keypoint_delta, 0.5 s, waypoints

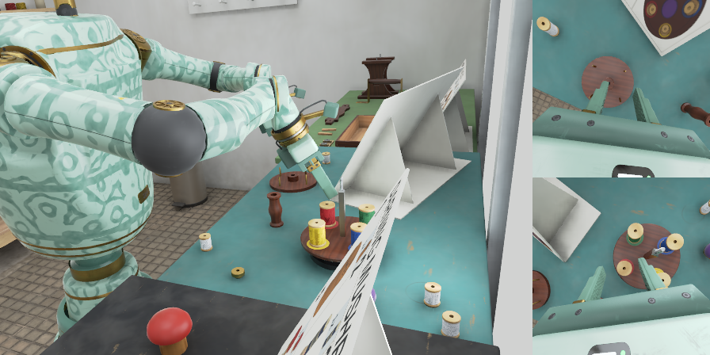R 86 345 797, 45 89 6, 13 1 -99, 58. L 29 371 1095, 32 95 -3, -11 0 -99, 44. Base. Camera 472, -3 37 93, 100 9 0

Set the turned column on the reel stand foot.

R399499564467507511494507517 L500500500500500500500500500 B500500500
